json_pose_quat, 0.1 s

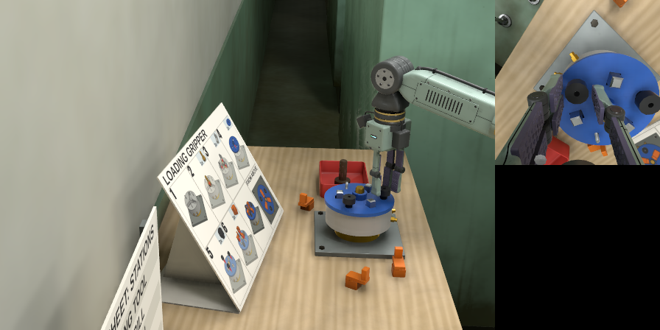R 546 264 990, -1 0 -100, 54 84 0, 34. Base. Camera 289 1679 1656, 34 -85 -40, -93 -38 0
{"arm": {"position": [0.546, 0.264, 0.990], "rotation": [0.004, -0.279, -0.960, -0.001], "gripper": 0.034}, "base": [0.000, 0.000, 0.000]}

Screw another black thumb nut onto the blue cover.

{"arm": {"position": [0.545, 0.264, 0.990], "rotation": [0.004, -0.276, -0.961, -0.001]}}
